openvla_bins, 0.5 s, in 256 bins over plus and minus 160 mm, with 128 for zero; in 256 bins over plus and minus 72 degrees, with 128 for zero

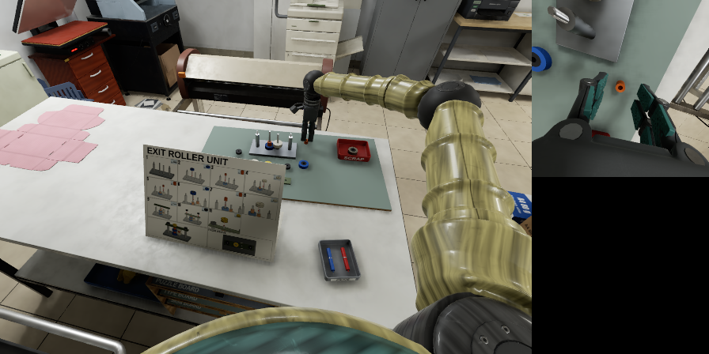R 181 -190 1110, 0 70 72, 14 -71 69, 51. Base. Head -24 46. Camera 727, 0 -70 -72

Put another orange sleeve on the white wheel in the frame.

128 145 145 128 128 128 117 128 128 128 128 128
